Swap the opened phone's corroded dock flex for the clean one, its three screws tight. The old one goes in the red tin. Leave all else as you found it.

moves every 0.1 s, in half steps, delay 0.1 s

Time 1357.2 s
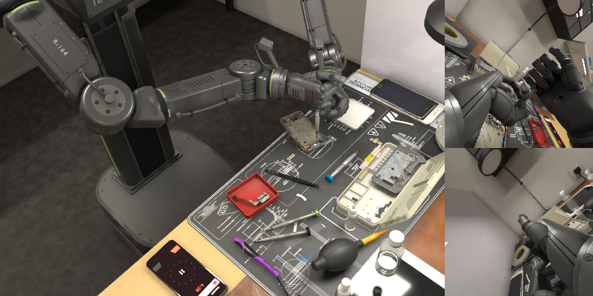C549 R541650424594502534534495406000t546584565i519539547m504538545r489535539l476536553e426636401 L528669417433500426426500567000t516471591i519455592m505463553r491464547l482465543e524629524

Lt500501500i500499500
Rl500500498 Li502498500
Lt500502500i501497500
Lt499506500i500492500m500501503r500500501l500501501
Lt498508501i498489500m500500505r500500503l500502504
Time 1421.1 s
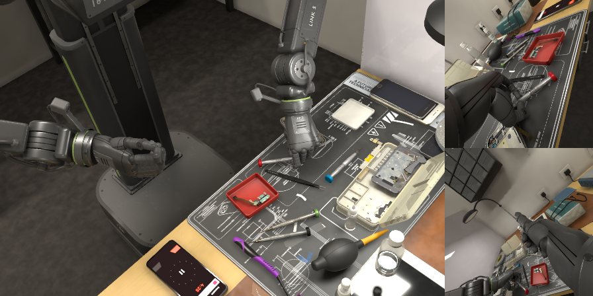C549 R457634377587504549548510413000t554581567i519549574m504550578r490546574l475543564e339604382 L514691405494600499483500599000t515471590i516455592m506463553r491465547l482465543e529601486

Lt501497499i500502499
Lt500500501i500501500
Lt500501500i500499500
Lt500502500i500498500
Lt500502500i500497500
Lt500503500i500497500
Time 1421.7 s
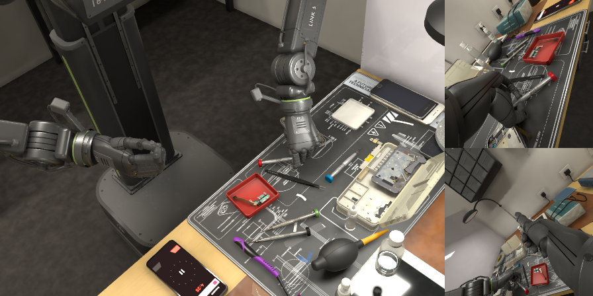C549 R457634377587504549548510413000t554581567i519549574m504550578r490546574l475543564e339604382 L514692405494600499483500599002t515473590i516453592m506463553r491465547l482465543e529601486

Lt500508500i499490500m500501503r500501502l500500502
Lt500506500m500500505r500501505l500501503
Lt500502500i499493500l501502505
Li499497500m499500505l500501503
Lt500498500m499500505r500500502
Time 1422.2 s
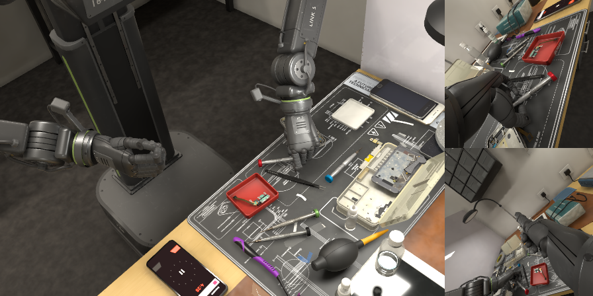C549 R457634377587504549548510413000t554581567i519549574m504550578r490546574l475543564e339604382 L514692405494600499483500599013t514479590i515444592m506463558r491466552l482467546e529601486

Lr500500502l500500501
hold
Li500501500r500500502l501500501
Ll500500501
Ll500500501
L498496502r500500501l500500501
L498482502
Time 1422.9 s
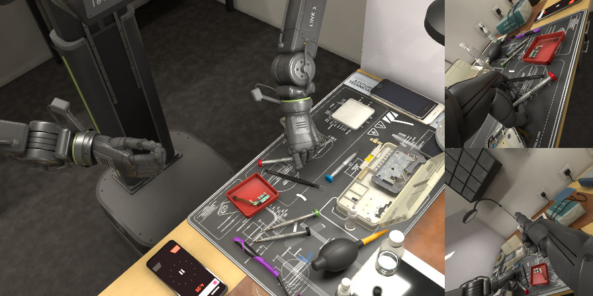C549 R457634377587504549548510413000t554581567i519549574m504550578r490546574l475543564e339604382 L514692405494600499483500599012t514478590i514444592m505463562r491466555l482467549e529601486

L498462504l501500501
L497430506
L491406511e514424515
L486388518
L480386522e511416529
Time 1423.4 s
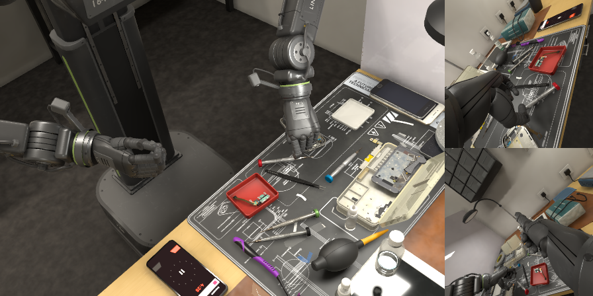C549 R457634377587504549548510413000t554581567i519549574m504550578r490546574l475543564e339605382 L513677406494600499483500599011t514478590i514444592m505463562r491466556l482467550e531590489

L478392523e510434535
L480406522e508448533
L484428518
L487446514
L493470509
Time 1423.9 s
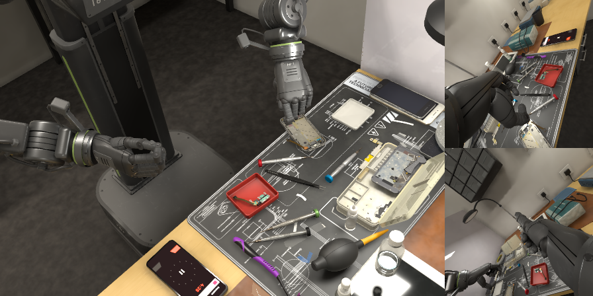C549 R457634377587504549548510413000t554581567i519549574m504550578r490546574l475543564e339604382 L509659410494600499483500599011t514478590i514444592m505463562r491466556l482467550e533581495

L497486506
hold
hold
hold
hold
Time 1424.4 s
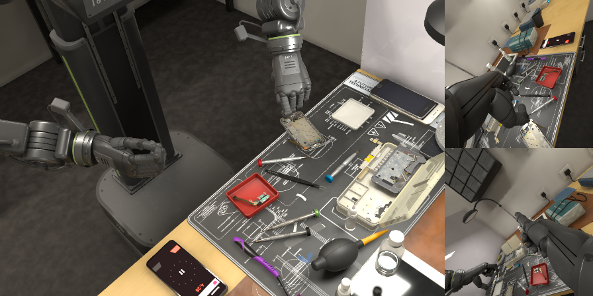C549 R457634377587504549548510413000t554581567i519549574m504550578r490546574l475543564e339604382 L509657411494600499483500599011t514478590i514444592m505463562r491466556l482467550e533578496

hold
hold
hold
hold
hold
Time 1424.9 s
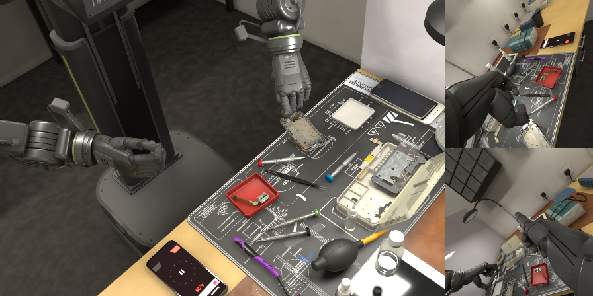C549 R457634377587504549548510413000t554581567i519549574m504550578r490546574l475543564e339604382 L509657411494600499483500599011t514478590i514444592m505463562r491466556l482467550e533578496

done
